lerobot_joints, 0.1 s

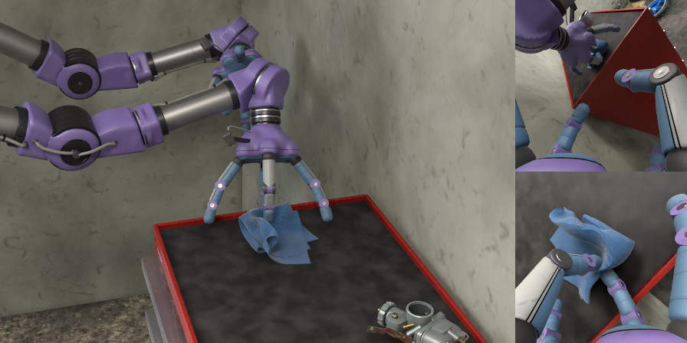R joints 58 -17 45 11 -142 -29, 733 -216 34, -4 -57 -82, 6 82 -57, 1, tips 0 -12 176, 116 0 177, 0 9 173, -116 0 177. L joints 49 9 54 127 -127 52, 720 104 128, -5 -96 -28, -99 7 -7, 60, tips 0 40 179, 146 0 157, 0 -40 179, -146 0 158. Camera 533 -1660 905, 11 88 -47, 99 -12 0
{"right_j1.pos": 57.6, "right_j2.pos": -16.7, "right_j3.pos": 44.7, "right_j4.pos": 10.8, "right_j5.pos": -142.5, "right_j6.pos": -28.6, "right_grip.pos": 0, "right_thumb_x.pos": 0.0, "right_thumb_y.pos": -11.8, "right_thumb_z.pos": 175.8, "right_index_x.pos": 116.3, "right_index_y.pos": -0.2, "right_index_z.pos": 176.6, "right_middle_x.pos": 0.3, "right_middle_y.pos": 8.7, "right_middle_z.pos": 173.2, "right_ring_x.pos": -115.7, "right_ring_y.pos": 0.0, "right_ring_z.pos": 176.9, "left_j1.pos": 49.4, "left_j2.pos": 9.2, "left_j3.pos": 53.8, "left_j4.pos": 127.2, "left_j5.pos": -127.3, "left_j6.pos": 51.7, "left_grip.pos": 30, "left_thumb_x.pos": 0.0, "left_thumb_y.pos": 39.7, "left_thumb_z.pos": 179.0, "left_index_x.pos": 145.6, "left_index_y.pos": 0.0, "left_index_z.pos": 157.4, "left_middle_x.pos": 0.2, "left_middle_y.pos": -39.5, "left_middle_z.pos": 178.6, "left_ring_x.pos": -145.9, "left_ring_y.pos": 0.0, "left_ring_z.pos": 157.6}

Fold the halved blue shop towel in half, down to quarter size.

{"right_j1.pos": 57.7, "right_j2.pos": -16.6, "right_j3.pos": 44.4, "right_j4.pos": 10.9, "right_j5.pos": -142.5, "right_j6.pos": -28.6, "right_grip.pos": 0, "right_thumb_x.pos": 0.0, "right_thumb_y.pos": -9.8, "right_thumb_z.pos": 173.5, "right_index_x.pos": 120.2, "right_index_y.pos": -0.2, "right_index_z.pos": 174.6, "right_middle_x.pos": 0.2, "right_middle_y.pos": 6.4, "right_middle_z.pos": 171.2, "right_ring_x.pos": -120.2, "right_ring_y.pos": 0.0, "right_ring_z.pos": 174.9, "left_j1.pos": 49.4, "left_j2.pos": 9.3, "left_j3.pos": 53.9, "left_j4.pos": 127.2, "left_j5.pos": -127.3, "left_j6.pos": 51.7, "left_grip.pos": 31, "left_thumb_x.pos": 0.0, "left_thumb_y.pos": 39.7, "left_thumb_z.pos": 179.0, "left_index_x.pos": 145.7, "left_index_y.pos": 0.0, "left_index_z.pos": 157.3, "left_middle_x.pos": 0.2, "left_middle_y.pos": -39.6, "left_middle_z.pos": 178.6, "left_ring_x.pos": -146.2, "left_ring_y.pos": 0.0, "left_ring_z.pos": 157.8}
